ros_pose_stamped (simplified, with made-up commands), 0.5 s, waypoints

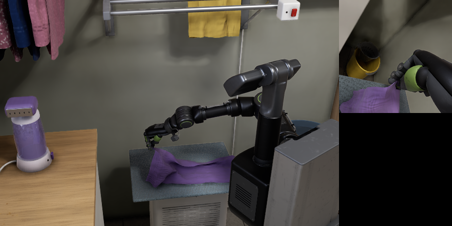R 586 40 189, 15 9 -98, 84 52 17, 0, tips 3 50 108, 23 45 107, 9 56 116, -12 48 55, -26 46 51. Camera -578 814 1149, 70 -52 -50, -60 -80 -1
pose: {position: {x: 0.5858, y: 0.0404, z: 0.1885}, orientation: {x: 0.483, y: 0.871, z: 0.077, w: 0.041}}
gripper: {position: 0.0000}
thumb: {thumb_x: 0.0025, thumb_y: 0.0498, thumb_z: 0.1083}
index: {index_x: 0.0233, index_y: 0.0454, index_z: 0.1069}
middle: {middle_x: 0.0087, middle_y: 0.0561, middle_z: 0.1162}
ring: {ring_x: -0.0120, ring_y: 0.0481, ring_z: 0.0548}
little: {little_x: -0.0257, little_y: 0.0457, little_z: 0.0506}

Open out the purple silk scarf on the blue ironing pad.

pose: {position: {x: 0.5947, y: 0.0395, z: 0.1878}, orientation: {x: 0.491, y: 0.866, z: 0.080, w: 0.043}}
thumb: {thumb_x: 0.0217, thumb_y: 0.0829, thumb_z: 0.0891}
index: {index_x: 0.0212, index_y: 0.0380, index_z: 0.1029}
middle: {middle_x: 0.0029, middle_y: 0.0316, middle_z: 0.1024}
ring: {ring_x: -0.0121, ring_y: 0.0474, ring_z: 0.0550}
little: {little_x: -0.0255, little_y: 0.0457, little_z: 0.0506}
